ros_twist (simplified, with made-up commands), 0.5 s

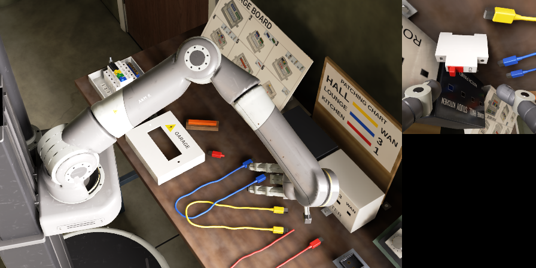R 642 -56 107, 13 61 -78, -98 21 1, 70, tips 0 -48 176, 30 124 157, 0 46 178, -30 125 157. Camera 188 -936 1521, 13 60 -79, 98 -20 0

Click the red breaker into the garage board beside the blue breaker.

twist: {linear: {x: 0.000, y: 0.001, z: -0.003}, angular: {x: 0.01, y: -0.01, z: -0.01}}
gripper: {position: 0.071}
thumb: {thumb_x: 0.000, thumb_y: 0.000, thumb_z: 0.000}
index: {index_x: 0.000, index_y: 0.000, index_z: 0.000}
middle: {middle_x: 0.000, middle_y: 0.000, middle_z: 0.000}
ring: {ring_x: 0.000, ring_y: 0.000, ring_z: 0.000}
